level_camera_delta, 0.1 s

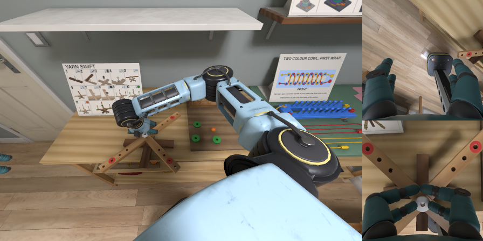R -167 482 334, 1 93 36, 100 -1 -1, 0, tips 19 -12 107, 19 3 110, -19 17 109, -19 -17 109. L -497 304 69, 0 100 0, 80 0 60, 112, tips 19 66 131, 19 -66 131, -19 -66 131, -19 66 131. Base. Head -37 51. Camera 586, 0 77 63, 100 0 0

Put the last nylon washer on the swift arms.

R500506500501500500500t500500500i500501500m500497499r500503499 L500500500500500500500 B500500500
